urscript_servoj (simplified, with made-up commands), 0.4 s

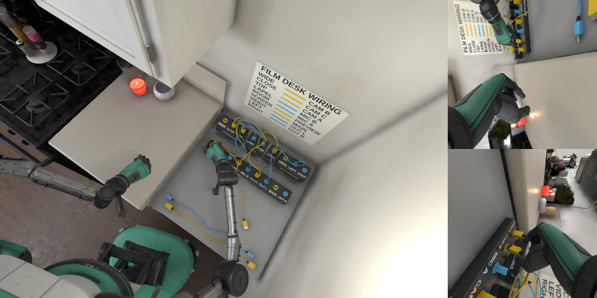R joints 39 42 -32 88 60 -43 -72, 652 -246 72, 71 -22 -67, 28 96 -2, 12, tips 15 29 124, 15 67 125, 7 45 64, -10 43 58, -22 42 52. L joints 113 31 -121 128 27 -70 47, 476 47 134, 61 43 -67, -58 82 0, 10, tips 15 -29 124, 15 -64 126, 6 -44 74, -10 -40 66, -21 -39 59. Torso joints 289. Base. Camera 285 -280 1028, 36 2 -93, 27 -96 8
right: servoj([0.6827, 0.7389, -0.5562, 1.5373, 1.0406, -0.7504, -1.2583])
right: rq_move(224)
right: set_thumb([0.015, 0.029, 0.124])
right: set_index([0.015, 0.067, 0.125])
right: set_middle([0.007, 0.045, 0.064])
right: set_ring([-0.010, 0.043, 0.058])
right: set_little([-0.022, 0.042, 0.052])
left: servoj([1.9787, 0.5411, -2.1130, 2.2301, 0.4780, -1.2243, 0.8274])
left: rq_move(230)
left: set_thumb([0.015, -0.029, 0.124])
left: set_index([0.015, -0.064, 0.126])
left: set_middle([0.006, -0.044, 0.074])
left: set_ring([-0.010, -0.040, 0.066])
left: set_little([-0.021, -0.039, 0.059])
set_torso([0.289])
set_base([0.000, 0.000, 0.0000])

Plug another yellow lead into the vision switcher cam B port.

right: servoj([0.6846, 0.7387, -0.5508, 1.5478, 1.0210, -0.7543, -1.2285])
right: rq_move(220)
right: set_thumb([0.015, 0.027, 0.124])
right: set_middle([0.007, 0.044, 0.073])
right: set_ring([-0.010, 0.041, 0.064])
right: set_little([-0.021, 0.039, 0.058])
left: servoj([1.9781, 0.5405, -2.1131, 2.2293, 0.4782, -1.2239, 0.8271])
left: set_index([0.015, -0.065, 0.125])
left: set_ring([-0.010, -0.041, 0.065])
left: set_little([-0.021, -0.040, 0.059])
set_base([0.000, 0.000, 0.0002])
